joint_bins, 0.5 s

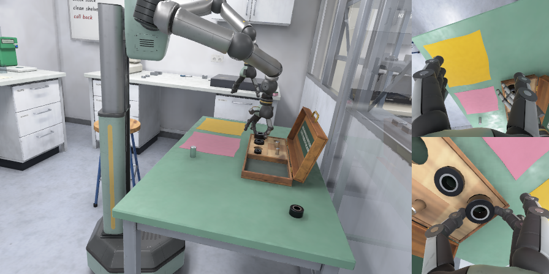R joints 74 14 -97 58 -72 -5 12, 601 -98 55, -2 4 -100, -53 85 4, 49, tips 0 -35 145, 23 78 145, 0 32 147, -23 78 145. L joints 114 21 -135 94 -53 19 -58, 571 171 204, 0 0 -100, 79 -61 0, 126, tips 0 76 145, 23 -74 147, 0 -74 147, -23 -74 147. Torso joints 854. Base. Camera 183 -1344 465, 11 94 -33, 99 -9 8

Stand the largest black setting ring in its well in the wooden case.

125 126 126 123 132 128 125 68 128 128 128 128 128 128 128 128 128 128 128 128 128 128 128 128 128 128 128 255 128 128 128 128 128 128 128 128 128 128 128 128 128 128 128 128
